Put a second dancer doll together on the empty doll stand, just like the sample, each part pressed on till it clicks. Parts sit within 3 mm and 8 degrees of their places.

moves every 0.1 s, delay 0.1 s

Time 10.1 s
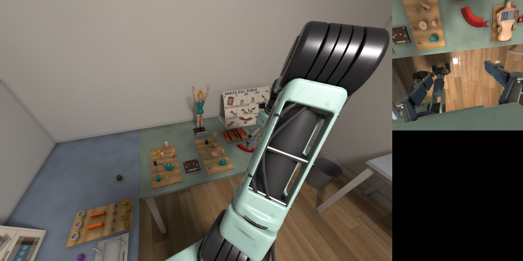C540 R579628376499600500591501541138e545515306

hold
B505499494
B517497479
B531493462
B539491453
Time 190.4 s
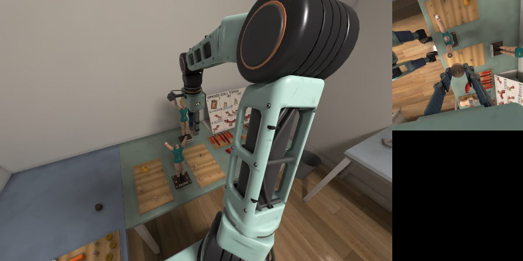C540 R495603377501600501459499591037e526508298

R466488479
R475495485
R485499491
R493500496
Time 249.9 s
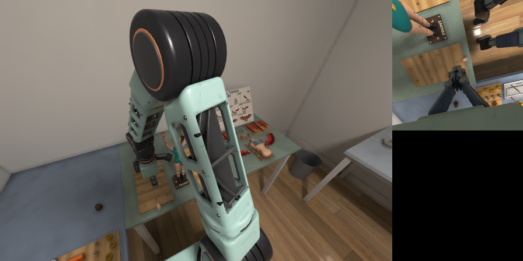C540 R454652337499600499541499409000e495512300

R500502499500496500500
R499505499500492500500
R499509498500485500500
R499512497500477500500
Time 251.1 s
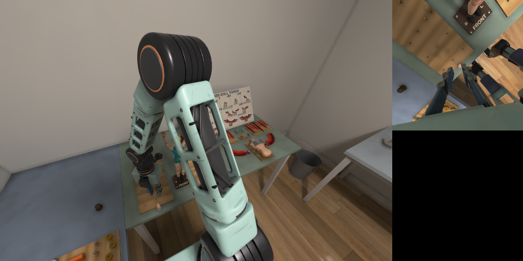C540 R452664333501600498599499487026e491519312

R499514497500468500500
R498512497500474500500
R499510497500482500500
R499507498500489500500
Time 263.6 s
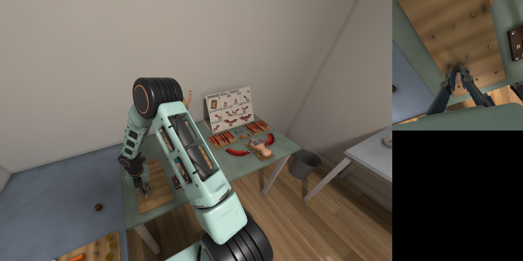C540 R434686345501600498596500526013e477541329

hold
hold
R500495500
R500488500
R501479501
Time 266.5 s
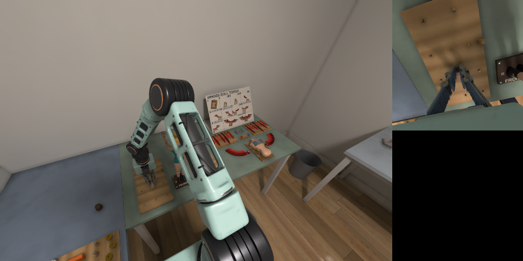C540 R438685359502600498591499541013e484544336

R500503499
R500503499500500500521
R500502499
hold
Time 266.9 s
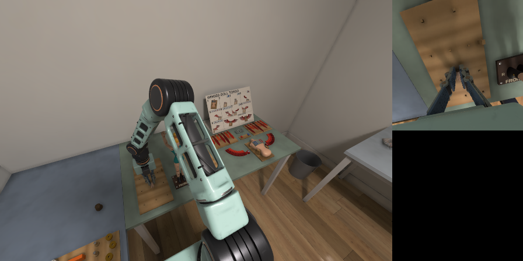C540 R438685360501600498591499541013e484545336

hold
hold
hold
hold
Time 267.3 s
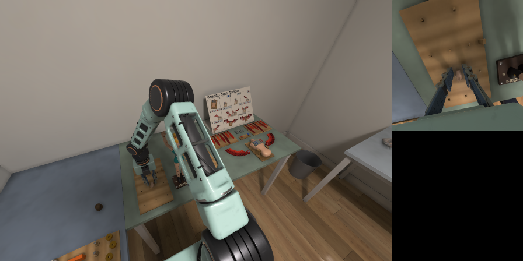C540 R438686359502600498591499541033e484545336

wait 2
R500497500
R500494500
R500495500
hold
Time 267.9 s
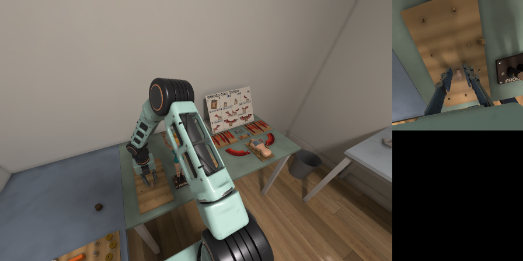C540 R438684359501600498591499541034e484544336

hold
hold
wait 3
R501498496503501502500
R501497493506503503500
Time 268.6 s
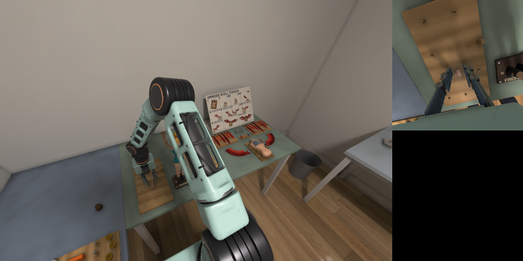C540 R438684359501600499591500541034e485544335

R502498490509504503500
R503501489509504503500
R503503491507503503500
R502503495504502502500
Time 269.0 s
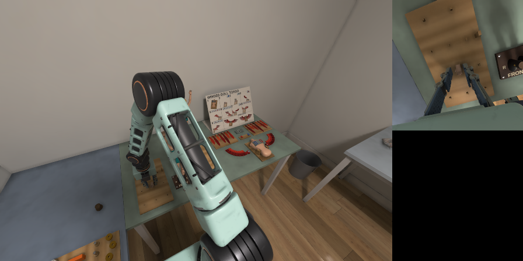C540 R439684355497599511594499535034e479537327

R501504498
R500503500
hold
R500501500
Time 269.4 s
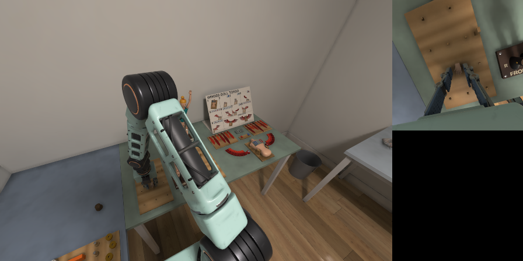C540 R439685354495599513594500534034e475536323

hold
R500500500500501500466
hold
hold
hold
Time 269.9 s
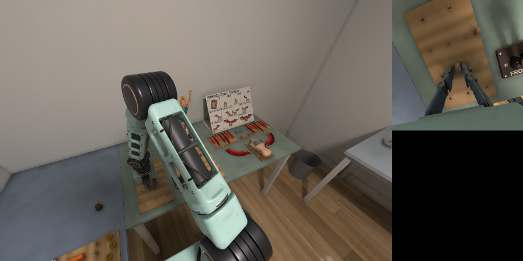C540 R439685354496599513594500533021e475536323

hold
hold
hold
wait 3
R500495500
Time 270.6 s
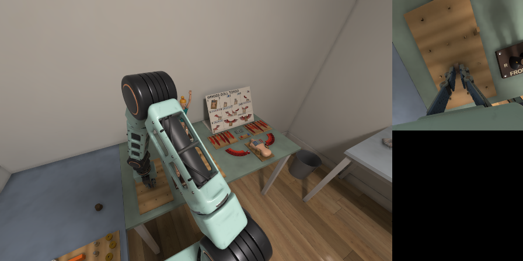C540 R439685354496599513594500533014e475536323

R500489500500499500500
R500487500501496497500
R500488500502492493500e499495493
R501492498504485487500e490500491
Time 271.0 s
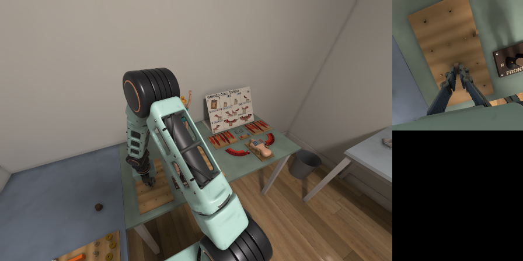C540 R439682354496599514594499535012e477534322

R503496498505479481500e480506489
R504500496504474476500
R505502495502471472500
R505501495500472471500
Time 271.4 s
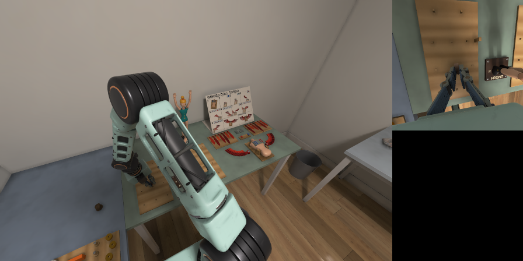C540 R440679353514597520579477557012e469536318

R505501495498473469500
R505502495496473468500
R504502495494475469500
R505502494492477468500
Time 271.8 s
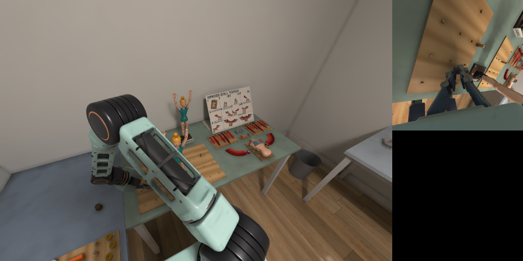C540 R443680351548582532524453585012e456548315

R505502494490479467500
R505502494488481466500
R505501495486483467500
R505501495487487471500
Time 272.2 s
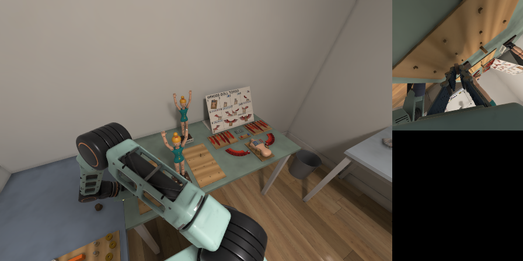C540 R445680348571558540474468591012e445566312

R505502495489491476500
R503502496492494483500
R502501498495497490500
R501500499498498496500
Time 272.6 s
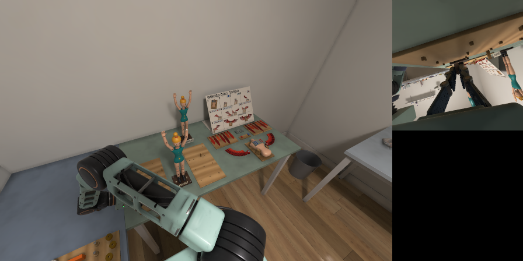C540 R447681346581538544454496589012e439582309

hold
R500500500500500500500
hold
hold
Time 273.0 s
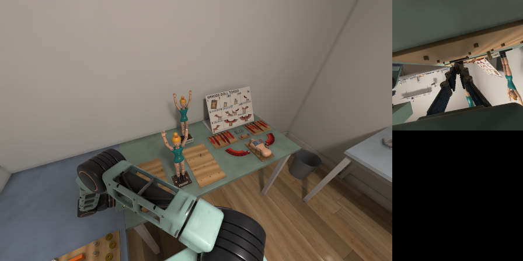C540 R447681346582535545452501588012e439583308

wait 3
R500501500
R500504500
R500507500
R500508500501499500500
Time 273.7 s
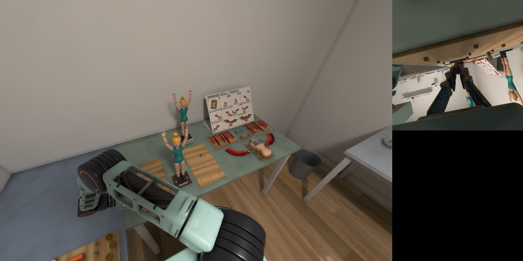C540 R447681346583535544452501588012e439584308

R500507500
R500506500
R500505500
R500503500
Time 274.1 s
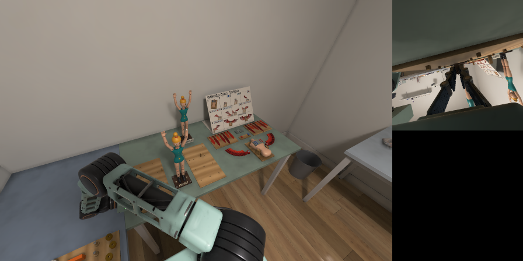C540 R447684346582534545452501588012e438587308

hold
R500502500
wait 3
R500501500499500501517
hold
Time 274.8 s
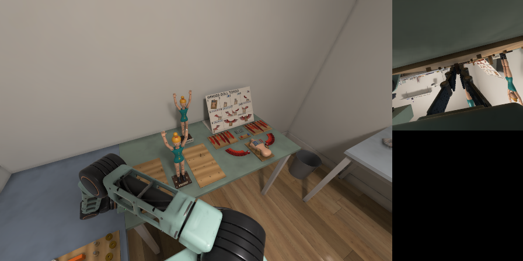C540 R447685346583534545452501588012e438588308

R500500500
hold
hold
hold
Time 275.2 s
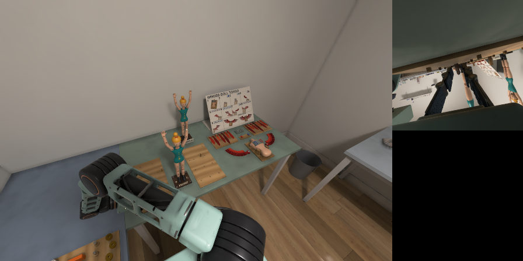C540 R447685346582535545452501588029e438587308

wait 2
R499499500
R495498497
R491496494
R487494492
R485493492
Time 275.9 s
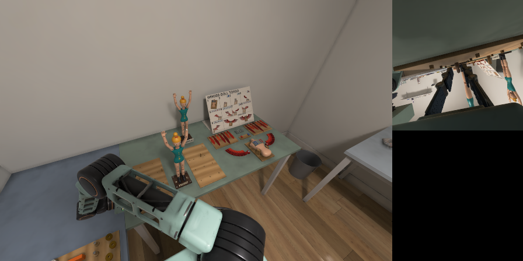C540 R445684345582535545452501588029e438587307

R491496495
hold
hold
R500500500
hold
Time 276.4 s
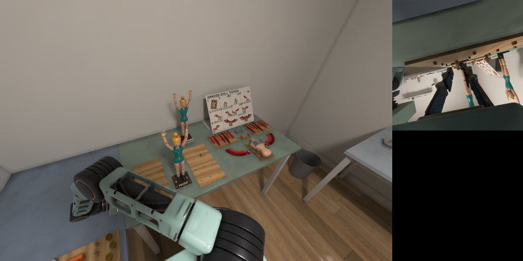C540 R441682343582535545452501588029e437587305

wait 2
R500494500
R500488500e503489504
R501486501500501505500
R502488501499503511495
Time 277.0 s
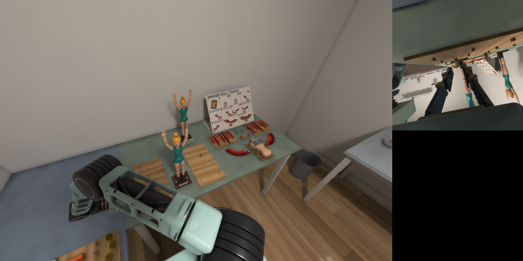C540 R441680343582535545451501587029e437585305

R504490502498506519500
R507493504497509526500
R509495506495512532500
R509495506494516535500
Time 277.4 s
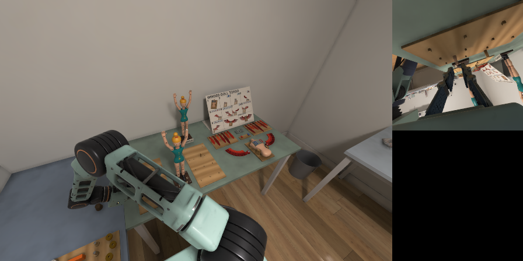C540 R443676344573557538460491591024e445565312

R510495505492518535500
R510495505490519533500
R509494505489518528500
R508494505490516523500
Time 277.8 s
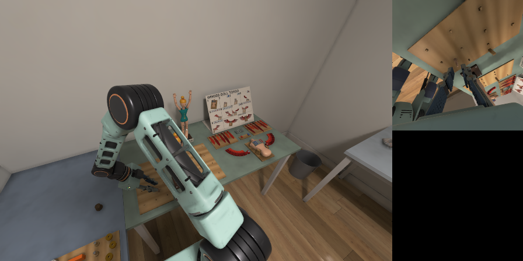C540 R446674346545587518487486598024e470540322

R506496505492511516500e543488515
R504498503495506510500e528496512
R502500501497503504500
R501500501499501501500
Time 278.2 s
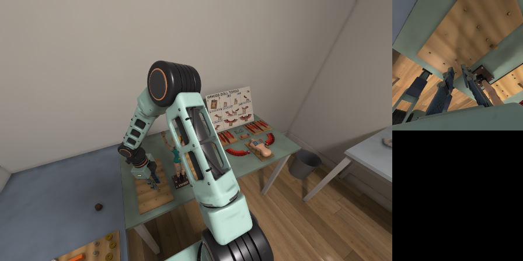C540 R449672348516599499511499599024e489533328

R500500500
hold
R500500500
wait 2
R500509500500499500500
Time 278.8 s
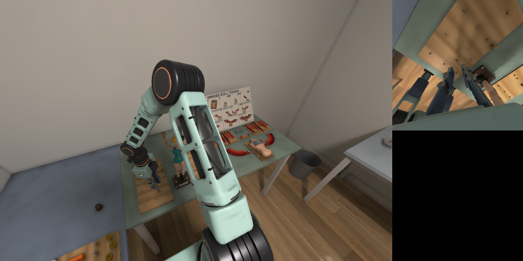C540 R450672348515599498512500599024e490533329

R500518500
R499524500499499500500
R500525500
R500521500
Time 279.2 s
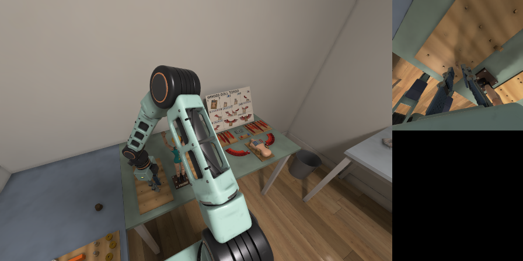C540 R450678348516599498510500599024e487537332

R499513499
R500506499
R500502500
hold
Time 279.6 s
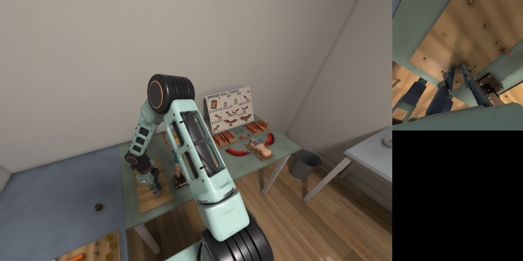C540 R450685347516599498510501599024e485541334

hold
R500500500501499500476
hold
R500500500500500500500
hold
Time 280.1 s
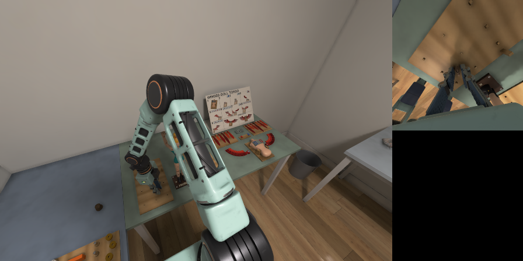C540 R450685348515599499509500600015e484541333

hold
hold
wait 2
R500494500
R500486500
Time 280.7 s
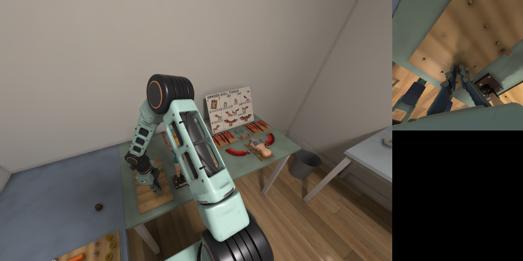C540 R450685348515599498510500600011e484541333

R501473500
R501462500
R501451500
R502444499499502499500
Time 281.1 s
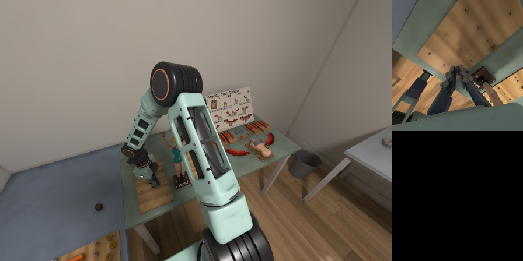C540 R450671348515599499510500600011e489534329

R504445498500508500500
R505448497501515501500
R507451495501524502500
R508451495502532502500
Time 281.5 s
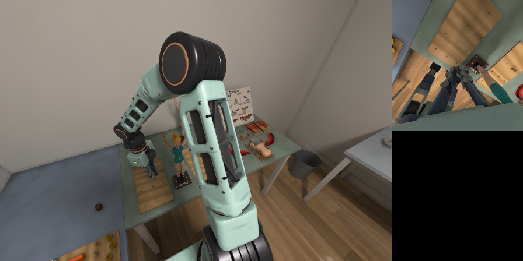C540 R451650347514599498521499598011e499520317

R510454494502535502500
R511456494502537502500
R512460493501538502500
R514462493501538502500
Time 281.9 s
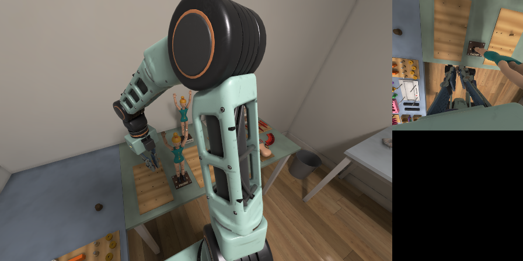C540 R456627344508600496571497570011e506510301

R516463496501538503500
R518464500500538503500
R520467506499538502500
R521469512498538502500
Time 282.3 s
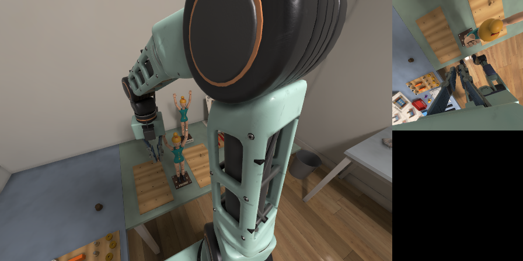C540 R463610343501600495598500518011e512504285

R522472517498537502500
R523475521498537501500
R525477525498538501500
R526479529497537502500
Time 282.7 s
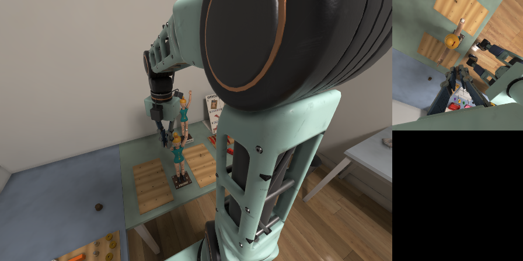C540 R473598351495600493592502462011e515504280

R526481532497536502500
R527483535497534501500
R524486532497529501500
R521489528497523501500
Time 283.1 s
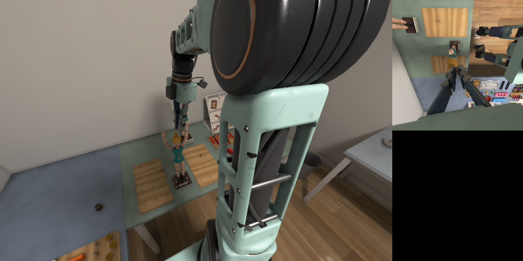C540 R485590366488599492560501420011e516504286

R515492521498515500500
R509496513499508500500
R504499506500504500500
hold
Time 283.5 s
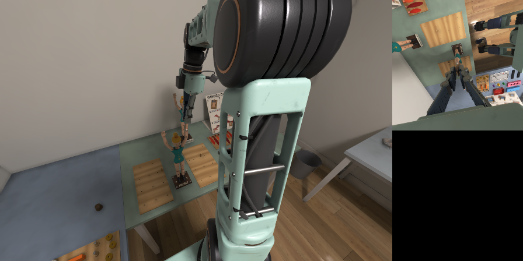C540 R491587374486599492542499409011e517506293

hold
hold
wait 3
R498507498
R497515497
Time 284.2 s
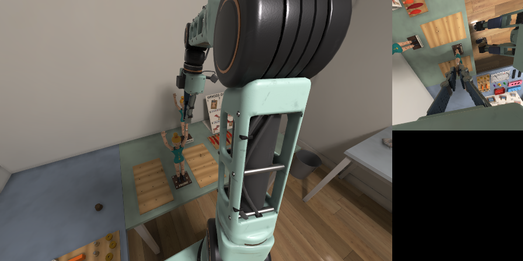C540 R491587374486599492541499409011e517506293

R498518498
R499517499e504501503
R500515500
R501511500
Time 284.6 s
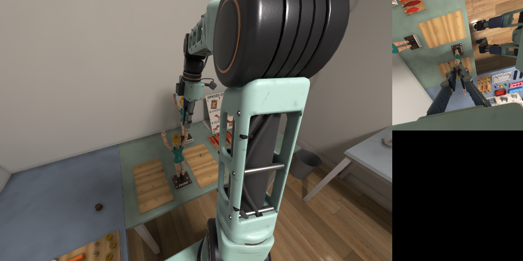C540 R490594373486599492541499409011e518506293

R500506500
R500502500500499500500
hold
hold
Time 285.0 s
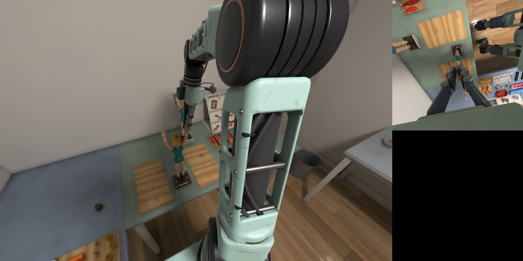C540 R490597373486599492542499409011e518506294

R500504499
R500507500
R499507500
R499505500
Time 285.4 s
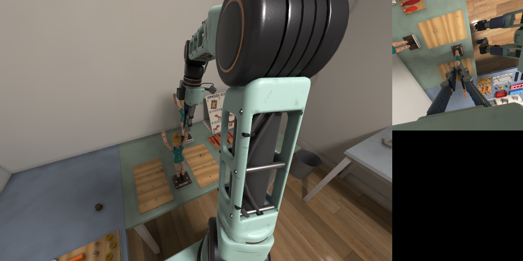C540 R490597373486599492542499409011e518507294

R499501499
R499497499
R499496500
hold
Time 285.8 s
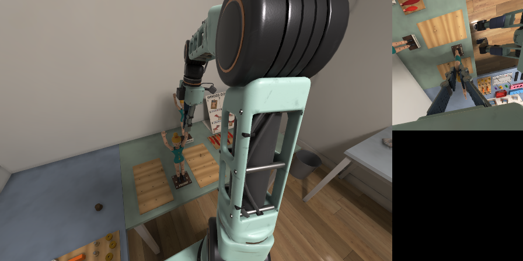C540 R490597373486599492542499409011e518506294

hold
hold
R501497500500500500510
hold
hold
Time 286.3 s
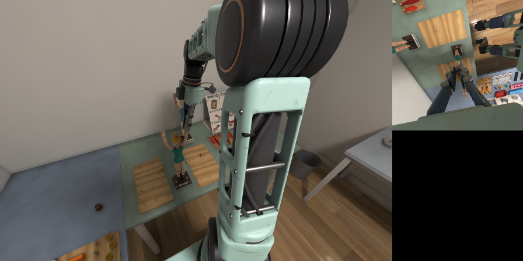C540 R490597373486599492542499409011e518506294

hold
hold
hold
R500495500
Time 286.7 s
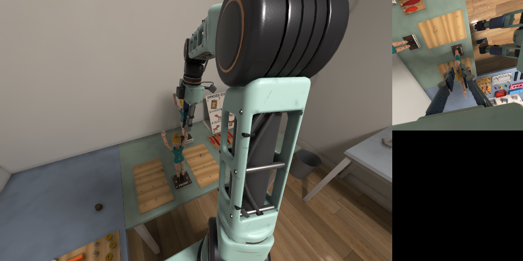C540 R490596373486599492542499409021e518506294

R500489500
R501480499
R502474497501500499500
R506478494501500498500
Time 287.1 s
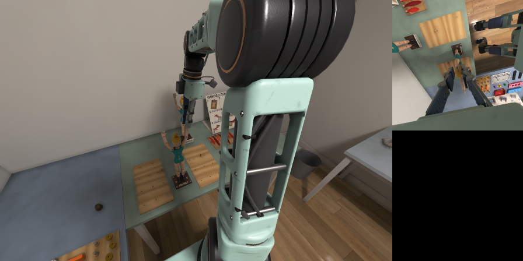C540 R490590372486599492542499409021e518506293

R510485491501500497500
R516484487501500496500
R520481482502500495500
R522478480503500494500
